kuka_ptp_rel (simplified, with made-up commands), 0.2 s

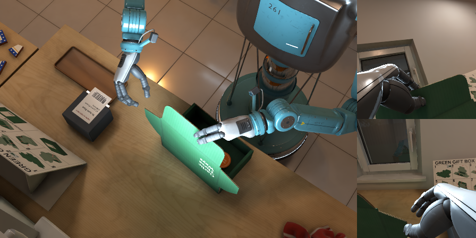R joints 66 56 -61 100 63 -43 73, 594 -206 228, 18 69 -71, 97 -24 0, 28, tips 15 26 124, 21 68 125, 4 68 125. L joints 45 23 -40 103 16 -30 49, 606 20 283, 54 -64 -56, -67 7 -74, 0, tips 17 -41 124, 22 -56 126, 4 -52 124. Torso joints 364. Base. Camera 992 265 1382, -32 -27 -91, -60 80 -2

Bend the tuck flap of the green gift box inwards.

R: PTP_REL {A1 0.11, A2 -0.16, A3 -0.02, A4 -0.33, A5 0.20, A6 -0.03, A7 -0.26}
R: GRIP(28.0)
L: PTP_REL {A1 -6.81, A2 -1.45, A3 2.62, A4 0.00, A5 -7.57, A6 10.16, A7 -1.95}
